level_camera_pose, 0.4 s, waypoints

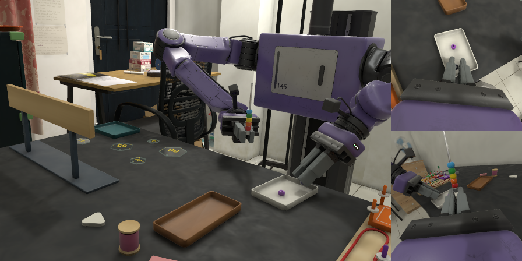R 129 235 750, 5 0 -100, -100 0 -5, 9. L 235 284 640, -67 73 -16, -24 0 97, 13. Camera 320, 1 29 96, 100 -4 0
R532559438505500400400500495009 L559571410433573484476500597013

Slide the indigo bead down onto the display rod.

R532559438505500400400500495000 L547534425433573488481498598008
